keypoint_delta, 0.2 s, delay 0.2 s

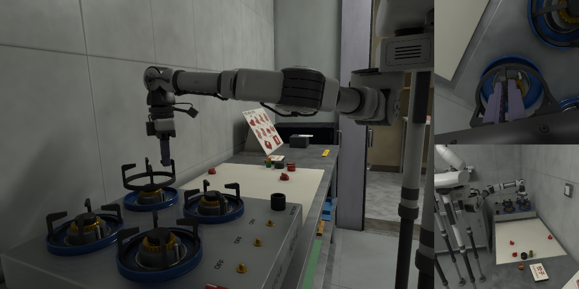R -152 174 750, -1 100 0, 32 0 -95, 7. Base. Camera 372, -1 18 98, 100 5 0

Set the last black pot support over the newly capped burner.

R499535500502500493498500505
